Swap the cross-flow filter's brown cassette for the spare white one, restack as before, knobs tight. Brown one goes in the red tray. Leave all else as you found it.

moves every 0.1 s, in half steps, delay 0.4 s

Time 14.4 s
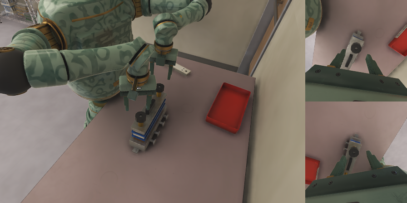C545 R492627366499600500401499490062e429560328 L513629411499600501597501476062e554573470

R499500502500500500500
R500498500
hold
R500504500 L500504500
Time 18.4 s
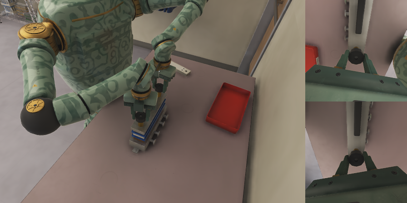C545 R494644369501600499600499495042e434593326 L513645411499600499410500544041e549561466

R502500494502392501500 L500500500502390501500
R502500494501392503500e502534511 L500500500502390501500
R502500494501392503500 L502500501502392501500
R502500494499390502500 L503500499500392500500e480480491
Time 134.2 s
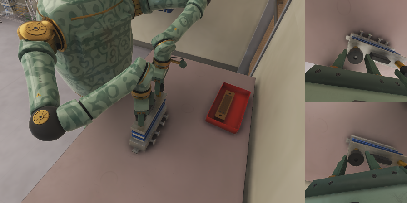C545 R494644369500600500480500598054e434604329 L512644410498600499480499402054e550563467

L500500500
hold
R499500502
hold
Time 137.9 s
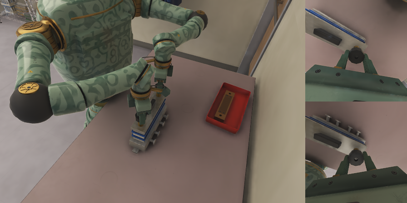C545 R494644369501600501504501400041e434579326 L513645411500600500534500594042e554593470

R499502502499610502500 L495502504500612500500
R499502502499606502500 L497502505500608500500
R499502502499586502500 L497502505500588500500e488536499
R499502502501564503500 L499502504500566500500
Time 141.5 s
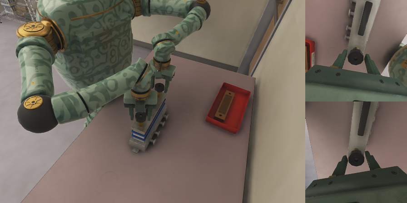C545 R494644369500600500600500510054e434591326 L512645410499600499404499529054e554579469

R500500500500392500500 L499500502500392500500
R499500502500392500500e500536510 L499500502500392500500
R499500502500390500500 L500498500500390500500
R500500500500390500500 L498498499499390502500e489468495
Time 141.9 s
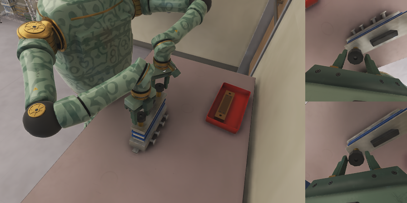C545 R494644369501600499551500586054e434598328 L512645410499600499420499440054e552569468

R500500500499396502500 L497500501499394502500
R499500502499414502500 L499500502502412501500
R499500502500436500500 L499498502500438500500
R499500502501466498500 L500498500500468500500
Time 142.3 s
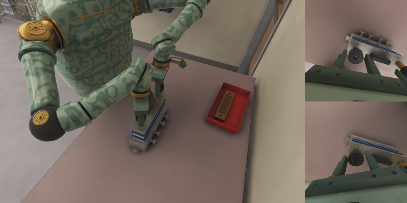C545 R494644369501600500470500596054e434606329 L512645410499600499491499400054e550561466

L500498500500490500500
hold
R500498500
R500498500500500500460 L499500502500500500460
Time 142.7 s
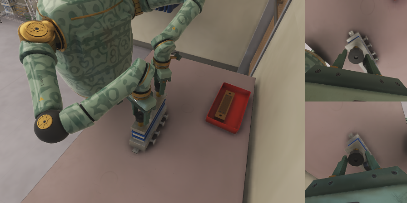C545 R494644369501600500430500571054e434609331 L512645410499600499537499407054e547557465

R500500500500500500460 L499500502500500500460
R499500502500500500460 L500500500500500500460
R499500502500500500490 L500498500500500500490
R499500502500504500490 L500498500500504500490
R499500502500524500490 L500498500500524500490
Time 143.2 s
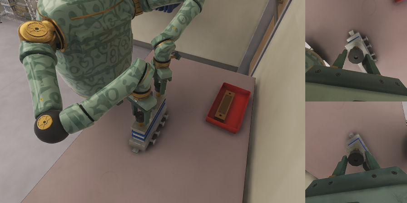C545 R494644369501600500429501570043e434609331 L512644410499600499539500408051e547556465

R499500502500548500500e501490496 L500500500500548500500
R499500502500576500500 L500500500500578500500
R499500502500598500500 L500500500498600499500
R499500502500608500500 L500500500498608499500
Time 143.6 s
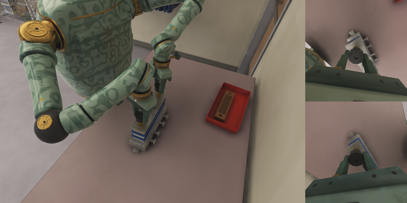C545 R494644369501600500431501573042e434609331 L512645410499600499536500407042e548557465

R499500502500610500500e500472493 L501500498498610499500e514544507
R499500502500610500500 L499500497498612499500
R499498502500610500500 L499500497498612499500
R499498502501610498500 L499500497498612499500
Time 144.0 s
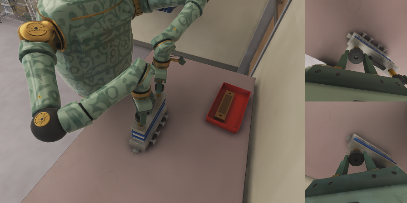C545 R494644369501600500476500597042e434605329 L512645411499600499485499401042e550562466

R499498502501608498500 L498500496498610499500
R499498502501608498500e499476497 L498500496497610501500
R499498502501610498500 L498500496497610501500
R499498502501610498500 L496500495497612501500e503542502
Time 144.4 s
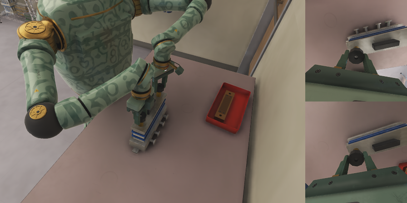C545 R494644369500600499565500576042e434596327 L512645411499600500411499454042e553572468

R499498502499610497500 L496500495497612501500
R499498502499610497500 L495500497499612502500
R499498502499608497500 L495500497499610502500
R499498502499608497500 L495500497499610502500e499542502
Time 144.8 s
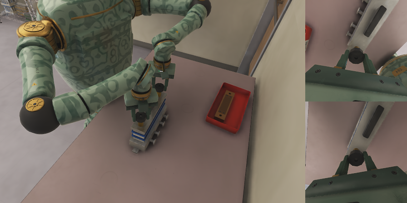C545 R494645369500600500599500514042e434591327 L513645411499600500403499524042e554577469

R499498502498610499500 L494500498499612502500
R499498502498610499500 L494500498499612502500
R499498502498608499500 L493500500500610500500
R500498500498610499500 L493500500500612500500e494542498
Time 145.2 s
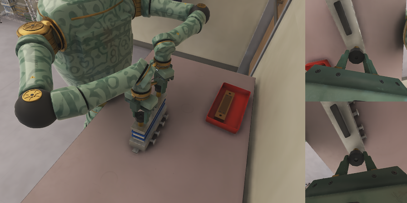C545 R494645369500600500570500429042e435583326 L513645411500600500462500592042e554587470

R500498500498610499500 L494500501500612500500
R500496500498610499500e502474504 L494500501500612500500
R500496500498608499500 L496500502500612500500
R500496500497608501500 L496500502500612500500
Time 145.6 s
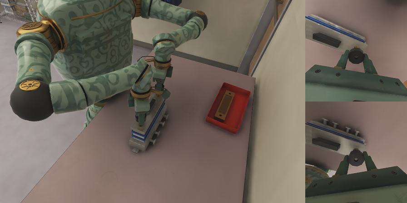C545 R494645369500600500494500400042e435577327 L513645411500600500543500590042e553595470

R500496500497606501500 L498500503500608500500e489540498
R500496500497588501500 L498502503500588500500
R500496500497564501500 L498502503500564500500
R500496500497534501500 L499502504500536500500
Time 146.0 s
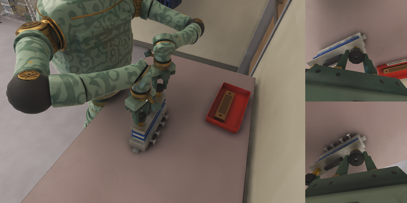C545 R494645369500600500429500429042e436573327 L513645411500600500592501539042e552601470

hold
hold
R500496500499500502511 L499502504500500500512
hold
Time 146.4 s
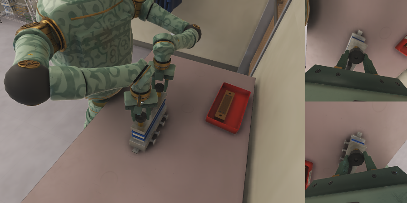C545 R494645369501600500401501488042e436568329 L513645411499600500597501474042e550607470

hold
hold
R497500501498496499500 L498498499501498498500
R499500502500480500500 L500498500500482500500
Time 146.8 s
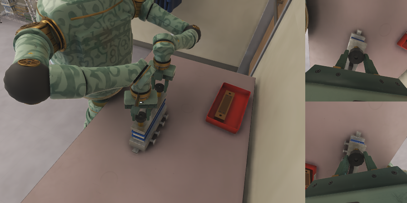C545 R494644368500600500400500493053e437567329 L513646411499600500595501469054e550608470

R499500502500460500500 L499498502500460500500
R499500502500430500500 L499500502500430500500e507480500
R499498502500404500500 L500498500500404500500
R500500500500394500500 L500498500500394500500
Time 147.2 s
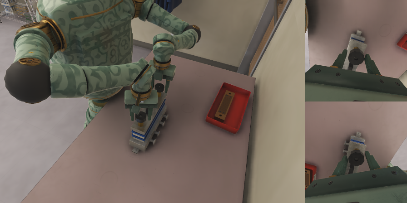C545 R494644368500600499400500491053e437567329 L513646411500600500595500470054e550608470

R500500500499392502500 L499498502500392500500e509468501
R497500501499392502500 L499500502500392500500
R499500502500392500500 L497500501500392500500
R500500500500392500500 L498498499500392500500
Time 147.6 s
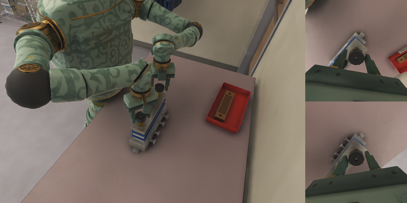C545 R494644369500600500423500436053e436572328 L513645411500600500596500529054e552601470

R500500500500392500500 L500498500499392502500e503472502
R499498502500392500500 L499500502499392502500
R499498502500390500500e497534498 L499500502500390500500
R497500501499390502500 L499498502500390500500
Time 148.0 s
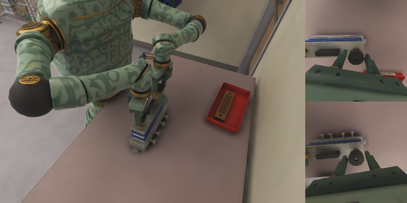C545 R494644369500600499484499401053e435577327 L513646411500600500553500585054e553595470

R498500499499392502500 L498498499500392500500
R500500500500392500500 L500498500500392500500
R499500502500392500500 L499498502500392500500e500470500
R499500502500392500500 L499498502499392502500
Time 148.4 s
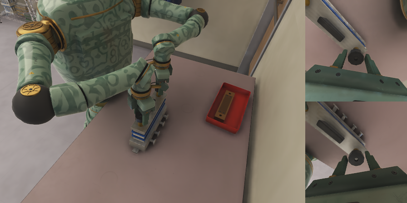C545 R494644369500600500570500429053e435585326 L513646411499600499463500593054e554586470

R500500500500392500500 L500500500499392502500
R500500500500392500500 L500500500502392501500
R499500502500392500500e501532506 L498498499502392501500
R499500502500392500500 L499498502500390500500
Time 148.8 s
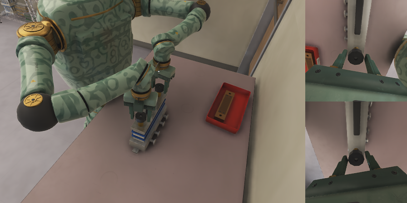C545 R494644369500600500600500503053e434591326 L512645411500600499407500536054e554578469

R499498502500392500500 L499500502500392500500e492470494
R500498500498390499500 L499500502500392500500
R500500500498396499500e502532508 L499498502500396500500
R499500502499418502500 L499498502499418502500
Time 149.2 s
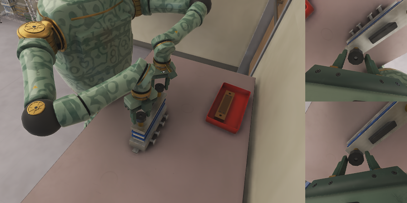C545 R494644369500600500573500569053e434596327 L512645410499600500406499465054e553572468

R499500502499446502500 L500498500499446502500
R500500500500474500500 L500498500500474500500
hold
hold
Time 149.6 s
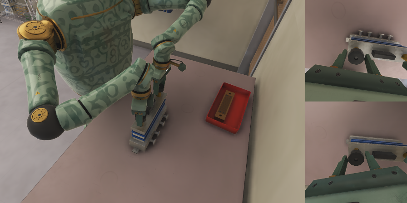C545 R494644369501600499500501600053e434603329 L512645411499600500461499408054e551565467

hold
R499498502500500500460 L499500502500500500460
R499498502500500500460 L499500502500500500460
R499498502500500500460 L498500499500500500460
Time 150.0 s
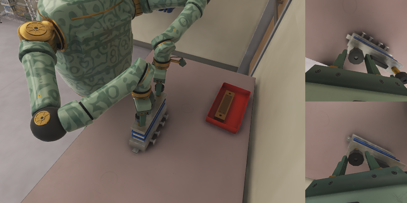C545 R494644369500600499475501597053e434605329 L512645410499600499486499401054e550562466

R499498502500500500490 L500500500500500500490
R499498502500504500490 L500500500500504500490
R499498502500520500490 L500500500500518500490
R499500502500540500500 L500500500500538500500
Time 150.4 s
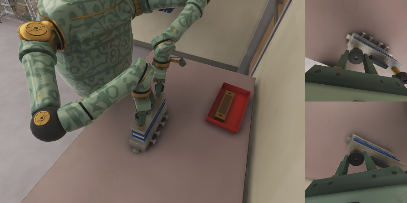C545 R494644369500600499475501597043e434604329 L512645411499600499486499401042e550562466

R499500502500570500500e498486496 L500500500500570500500
R499500502501594498500 L500500500500596500500
R499500502501604498500 L500500500500606500500
R499500502501608498500 L500500500500608500500e512544508
R499498502501608498500 L498500499500608500500
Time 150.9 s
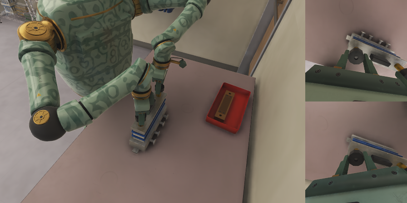C545 R494644369500600499490501600043e434603329 L512645411499600499471499404042e550564467

R499498502499608497500 L498500499500610500500
R499498502499608497500 L498500499500610500500
R499498502499610497500 L498500499500608500500
R501498503499608497500e501476498 L498500499500608500500
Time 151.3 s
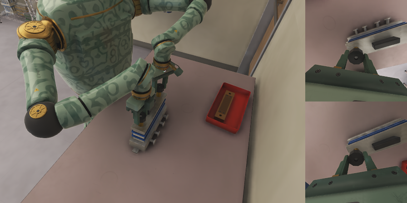C545 R494645369500600500570501572043e434595327 L513645411499600500408499460042e553574468

R501498503498608499500 L498500499500608500500
R501498503498608499500 L497500501500608500500
R501498503498610499500 L497500501500610500500
R501498503498610499500 L497500501500610500500
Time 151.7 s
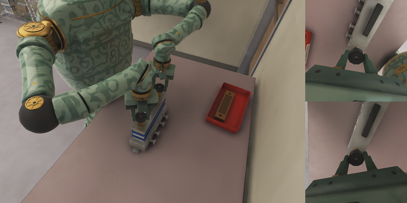C545 R494645369500600500600500508043e434590326 L513645411499600500405499531042e554579469

R499498502498608499500 L497500501500610500500e497540501
R501498503498608499500 L497500501500610500500
R501498503497604501500e505478503 L497500501500606500500
R501498503497584501500 L499500502500584500500
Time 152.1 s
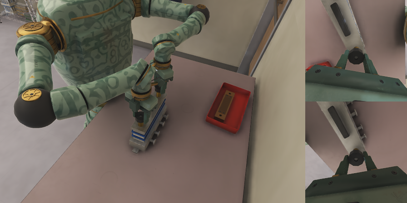C545 R494645369500600501573501432043e434584326 L513646411499600500458500591042e554586470

R501498503499556502500 L498500503500556500500
R501498503499528502500 L498500503500528500500
hold
hold
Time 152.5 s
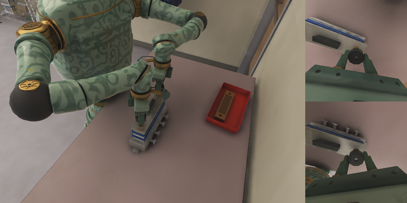C545 R494645369500600501502501400043e435579326 L513646411499600500536500593042e554594470

R501498503499524502500 L498500503500524500500
R501498503499546502500 L498500503500546500500e497520498
R501498503499554502500 L498500503500554500500
R501498503499556502500 L498500503500552500500
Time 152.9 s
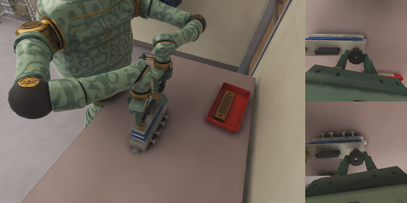C545 R494645369500600501477501403043e435577327 L513646411500600500559500581042e553596471

R498498503500542500500 L499500504500534500500
hold
R499498504500510500500
hold
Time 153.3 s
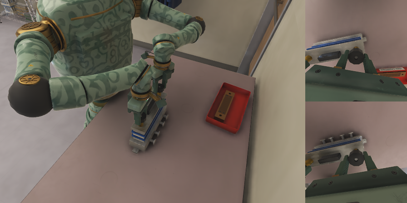C545 R494645368500600500452500412043e436575327 L513646411500600500580500559042e553599470

R499498504500510500521 L499500504501512498519
hold
hold
L497498501500506500500
R498498499 L498496499
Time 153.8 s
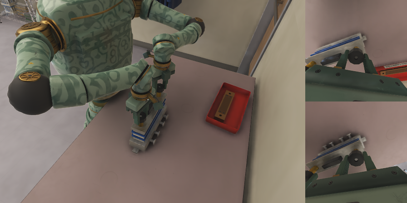C545 R494645368500600500444500417041e436574327 L513646411499600500583501555042e553599471

R497486501 L500484500
R497468501 L501468503
R498444496 L505442506
R495424487 L513422514
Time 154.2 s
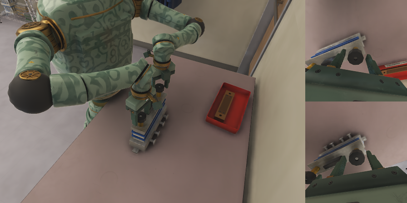C545 R494645369500600500440500420062e436574327 L513646411500600500586500552061e553600470

R483426464 L533426533
R472442439 L554444552e518466566
R464458422500498500500 L568462564e517484587
R461472415 L574472568e513492597
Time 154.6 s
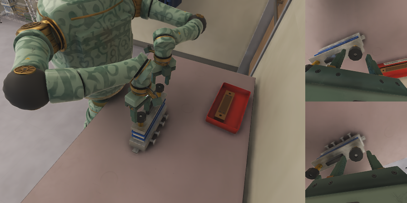C545 R493636368500600500440500420062e433567328 L514636412500600500586500551061e554589471

R460478414 L574476568502498501500
R463480421 L568480564
R473484440 L552486548501498498500
R485490463 L533492533
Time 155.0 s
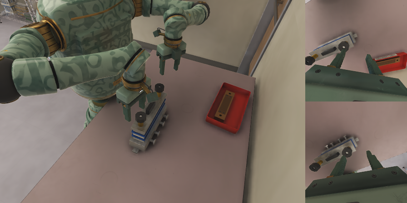C545 R488625356501600500440500420062e422564325 L524626421500600499586501551061e558585484

R493496483 L516496516
hold
hold
hold
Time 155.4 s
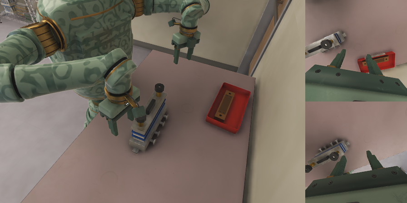C545 R480620339501600500441501420062e408566323 L539621435500600499585501552061e558583503

hold
hold
hold
hold
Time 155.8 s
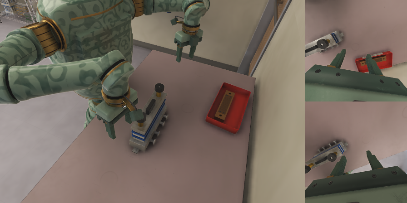C545 R480620338500600500441500420062e408566323 L540621436500600500585500552061e558583504

hold
hold
hold
hold
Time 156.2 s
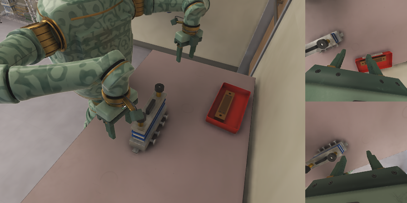C545 R480620338500600500441500420062e408566323 L540621436500600500585500552061e558583504

hold
hold
hold
hold
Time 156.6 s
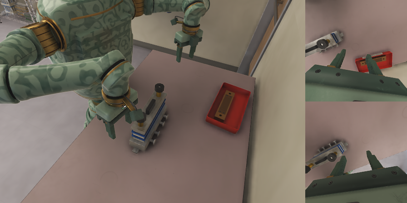C545 R480620338500600500441500420062e408566323 L540621436500600500585500552061e558583504

done
